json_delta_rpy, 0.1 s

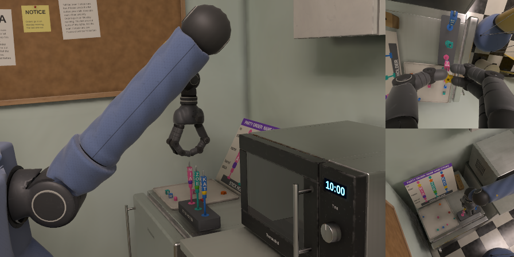R 502 -569 220, -3 5 -100, -43 90 6, 5, tips 0 -16 159, 15 9 159, -15 14 161. Base. Camera -1040 -618 597, 98 2 -18, 1 -100 -5

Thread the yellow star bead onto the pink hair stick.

{"arm": {"position": {"x": -0.6, "y": -1.0, "z": -2.7}, "grip": 0.00}}
